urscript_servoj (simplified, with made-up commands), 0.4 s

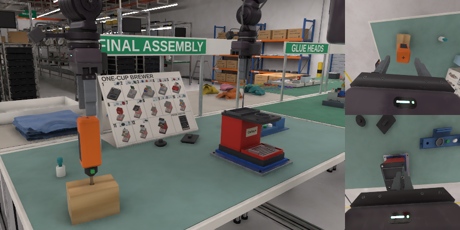R joints 112 32 -116 116 -68 10 7, 417 -108 279, 1 1 -100, -26 -97 -1, 8. L joints 104 63 -120 70 -76 12 -18, 505 500 252, 0 0 -100, 90 -43 0, 68. Torso joints 889. Base. Camera 4 858 374, 59 -77 -23, -79 -61 1
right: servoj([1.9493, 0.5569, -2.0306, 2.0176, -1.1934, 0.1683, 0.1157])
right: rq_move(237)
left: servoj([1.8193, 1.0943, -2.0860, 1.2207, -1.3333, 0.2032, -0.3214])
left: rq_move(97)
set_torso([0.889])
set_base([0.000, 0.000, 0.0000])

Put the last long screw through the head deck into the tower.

right: servoj([1.8346, 0.5096, -2.1291, 1.9558, -1.0763, 0.0448, 0.0900])
right: rq_move(255)
left: servoj([1.7307, 1.0776, -2.0931, 1.1972, -1.2356, 0.2072, -0.3146])
set_torso([0.887])
set_base([0.000, 0.000, -0.0002])
